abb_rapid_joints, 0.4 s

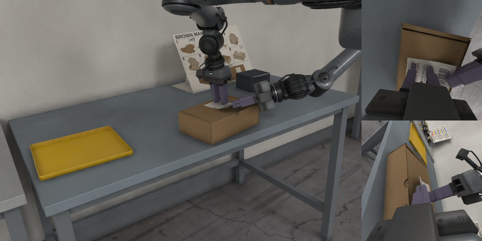R joints 51 31 -107 103 29 -19 -24, 456 88 878, 59 77 -24, 34 4 94, 0. L joints 89 21 -108 80 -65 7 66, 532 89 875, -3 -15 -99, -99 -10 4, 27. Torso joints 422. Base. Camera -350 834 1264, 78 -50 -37, -56 -82 -6
T_ROB_R: MoveAbsJ [50.8,30.9,-107.0,103.2,29.1,-18.9,-24.1], vmax, fine, tool0;
T_ROB_R: g_MoveTo 0.3;
T_ROB_L: MoveAbsJ [88.7,21.2,-108.0,80.5,-65.0,7.3,66.5], vmax, fine, tool0;
T_ROB_L: g_MoveTo 27.3;
Set_torso [422.4];
Set_base [0.0,0.0,0.0];

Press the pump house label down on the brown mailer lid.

T_ROB_R: MoveAbsJ [51.1,31.2,-106.7,104.2,28.8,-19.5,-24.1], vmax, fine, tool0;
T_ROB_R: g_MoveTo 14.3;
T_ROB_L: MoveAbsJ [88.0,22.2,-108.3,84.1,-63.0,1.7,68.1], vmax, fine, tool0;
T_ROB_L: g_MoveTo 27.0;
Set_base [0.0,0.2,0.0];
